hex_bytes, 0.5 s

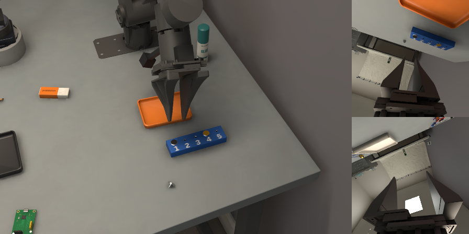R -618 688 543, 51 16 -85, 86 -17 48, 75. L -2 729 634, 12 64 -76, 94 16 29, 25. Camera 1593, 0 76 65, 100 0 0

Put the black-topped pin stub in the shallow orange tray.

8008008008008008000008C07FA91072C907964AC2
